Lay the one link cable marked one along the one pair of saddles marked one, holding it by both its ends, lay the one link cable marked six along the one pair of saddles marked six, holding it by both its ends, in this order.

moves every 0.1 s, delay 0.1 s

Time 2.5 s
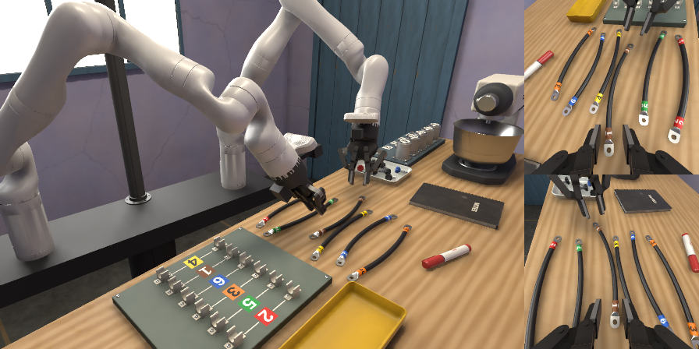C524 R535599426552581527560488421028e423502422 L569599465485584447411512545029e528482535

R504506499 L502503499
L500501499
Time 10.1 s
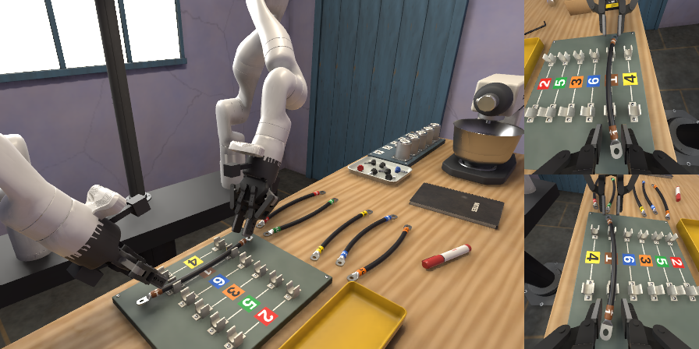C524 R457595369548580535572487432026e377486390 L493596407471584453427512568026e504480505

R538487517 L540487516500502500500
R547496520501498500500 L547496518500502500500
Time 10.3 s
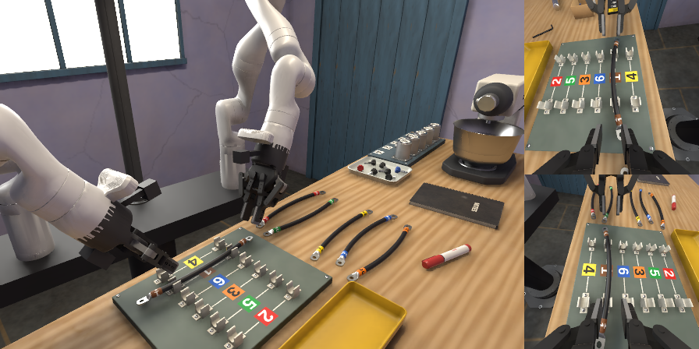C524 R465592373548580535572486432026e380486391 L502592411471584454428513568026e506479509

R548499518501498499500 L547500518500503501500
R547502517 L548503518500503501500
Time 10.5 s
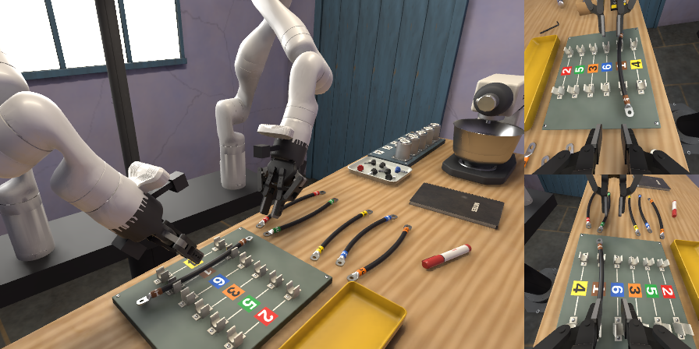C524 R476592377548580537574487433026e386489391 L512592415469583454430513570026e511480511

R548502518500499498497e529512504 L549503518500503500500
R548502519500498498500 L547501517499504500500
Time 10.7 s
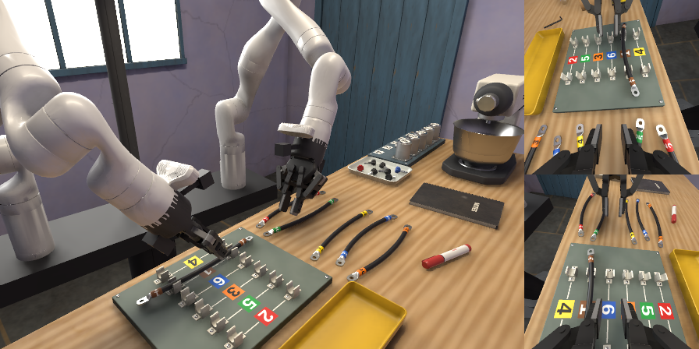C524 R487592381548579538574486434026e393491392 L522592420468583454431513572026e516482513

R547502517 L548502518500504500500
R547501518500499498500 L548502518500504500500
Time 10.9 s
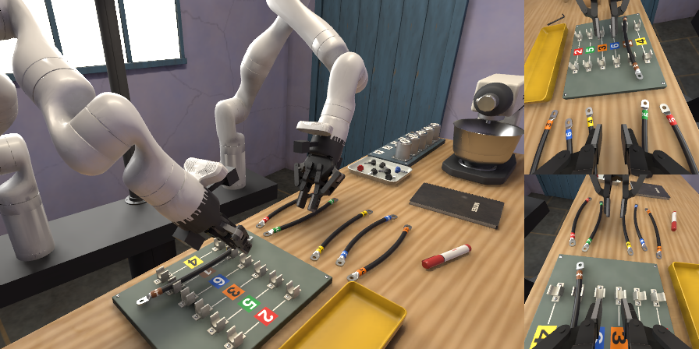C524 R497593385548579538575486435024e399495393 L533593424467583455434513573026e522484515

R548501519500498498500 L547502518500504500500
R547502517500498498500 L548503518500503500500
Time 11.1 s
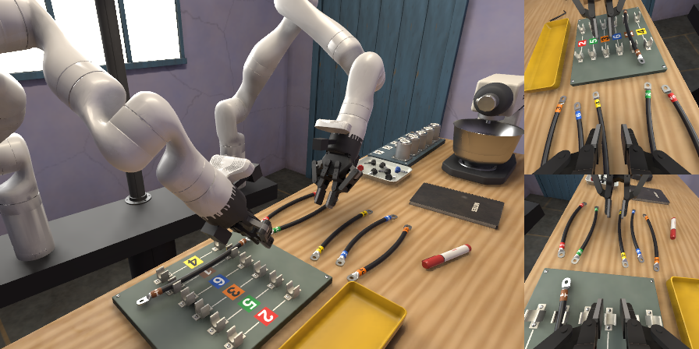C524 R507593390548578539576485436023e406500394 L543593428466583456436514576026e528487516

R548501518 L548502517499503500500e525517502
R547502517500499498500 L547502517499503500500
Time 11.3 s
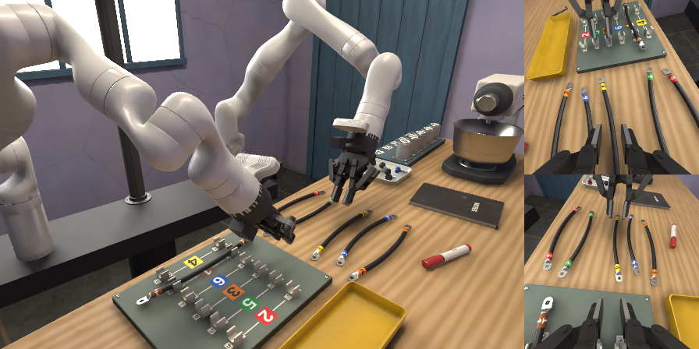C524 R518593394549578540576485437023e413505395 L554593432465583456438514577026e533490517

R547504518500499498500 L546505517500503500500
R543508514 L543508515500503500500
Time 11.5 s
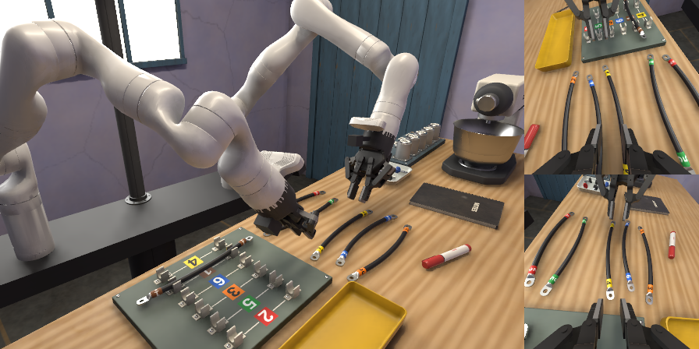C524 R528594398549577541577484438023e420512397 L564594436464583457439515578026e539495518

R538509513500500498500 L538510513
R530511509 L530511510
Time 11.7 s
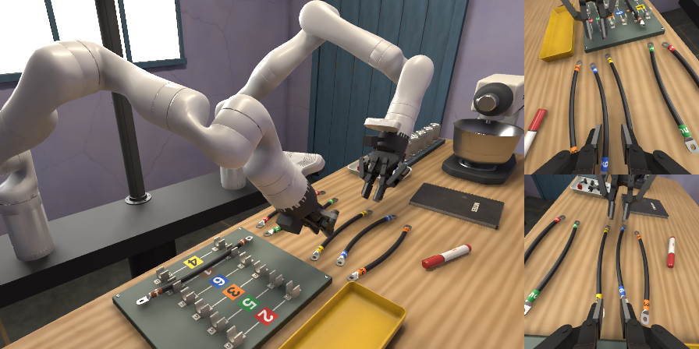C524 R537596401549577541577484438023e426519399 L573596439463583457441515579026e545500518

R523511507500500499500 L522511506
R516508504 L515510503
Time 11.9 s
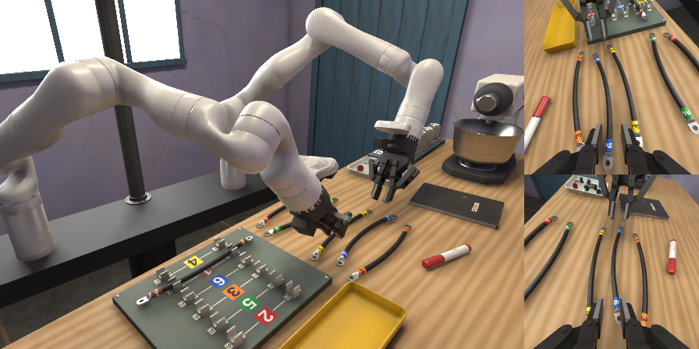C524 R542599403549577541577483438023e430526399 L578599441463583457441515579026e548504518

R509506502 L509506502
R504503500 L504502501
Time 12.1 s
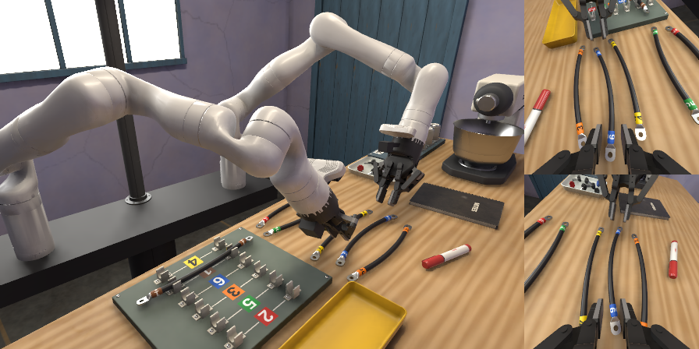C524 R544600403549577541577483438023e432529400 L580600442463583457441515579026e550505518

L501501500
hold
